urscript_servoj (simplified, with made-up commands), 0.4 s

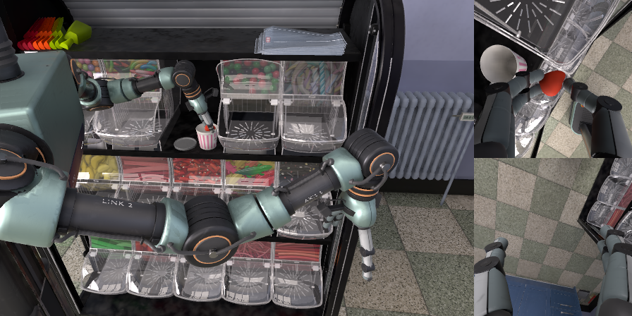R joints 57 0 58 0 -115 -90, 656 -237 210, 0 0 -100, 0 100 0, 126, tips 0 -75 146, 12 74 147, -12 74 147. L joints 4 58 114 48 -90 114, 488 454 173, 33 13 -93, 11 -99 -10, 28, tips 0 23 145, 12 -21 146, -12 -22 147. Torso joints 893. Camera 307 -654 767, 21 81 -55, 97 -26 -2
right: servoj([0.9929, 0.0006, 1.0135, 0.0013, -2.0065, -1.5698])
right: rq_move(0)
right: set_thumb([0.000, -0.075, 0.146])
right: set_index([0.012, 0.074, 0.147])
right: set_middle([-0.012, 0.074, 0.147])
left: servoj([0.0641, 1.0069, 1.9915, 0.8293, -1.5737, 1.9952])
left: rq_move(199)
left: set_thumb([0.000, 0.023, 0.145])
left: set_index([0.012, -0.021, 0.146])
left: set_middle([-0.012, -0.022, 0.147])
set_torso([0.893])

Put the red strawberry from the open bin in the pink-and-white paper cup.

right: servoj([0.9937, 0.0002, 1.0115, 0.0003, -2.0050, -1.5700])
left: servoj([-0.2246, 1.3410, 1.8307, 1.0591, -1.0440, 1.8145])
left: rq_move(229)
left: set_thumb([0.000, 0.020, 0.144])
left: set_index([0.012, -0.019, 0.146])
left: set_middle([-0.012, -0.019, 0.146])
